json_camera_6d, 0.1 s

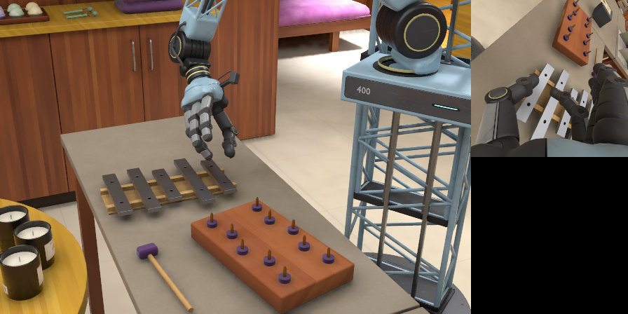R -35 -25 1424, 29 88 -37, -57 -16 -81, 100, tips 0 -33 176, 30 90 178, 0 90 178, -30 13 178. Camera 682, 0 -90 -43
{"arm": {"position": [-0.035, -0.025, 1.424], "rotation": [0.771, -0.443, -0.457, -0.569, -0.158, -0.807], "gripper": 0.100, "thumb": [0.000, -0.033, 0.176], "index": [0.030, 0.090, 0.178], "middle": [0.000, 0.090, 0.178], "ring": [-0.030, 0.013, 0.178]}}

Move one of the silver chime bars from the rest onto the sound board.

{"arm": {"position": [-0.035, -0.020, 1.425], "rotation": [0.772, -0.442, -0.457, -0.569, -0.158, -0.807], "gripper": 0.100, "thumb": [0.000, -0.033, 0.176], "index": [0.030, 0.090, 0.178], "middle": [0.000, 0.090, 0.178], "ring": [-0.030, 0.013, 0.178]}}
